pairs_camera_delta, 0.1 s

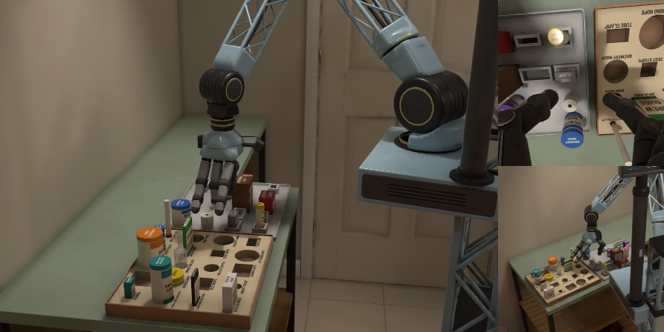R -63 72 1546, 1 94 34, -29 33 -90, 65, tips 0 -46 176, 30 124 157, 0 43 178, -30 122 160. Camera 717, -1 -94 -34

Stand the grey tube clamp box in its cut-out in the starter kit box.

position x=+18 y=+12 z=+26 rotation rx=+0.4 ry=-5.4 rz=-1.9 grip=+1 thumb thumb_x=+0 thumb_y=-1 thumb_z=+0 index index_x=+0 index_y=+0 index_z=+1 middle middle_x=+0 middle_y=+0 middle_z=+0 ring ring_x=+0 ring_y=+4 ring_z=-4
